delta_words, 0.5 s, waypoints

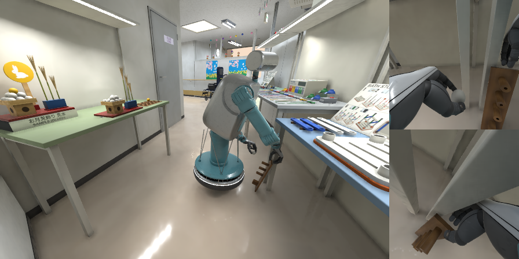R 644 683 1004, -32 93 18, 86 37 -36, 24, tips 15 27 124, 21 66 125, 4 66 126. L 556 707 1184, 19 83 -53, -95 2 -31, 19, tips 15 -24 124, 15 -70 126, 7 -45 63. Base. Camera 1036, -1 37 93, 100 1 0

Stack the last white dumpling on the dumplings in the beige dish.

R left 28 up 8 away 1 tipaway 0 open 1t500500500i500500500m500500500 L close 15t501490498i501510498m500500500 B500500500
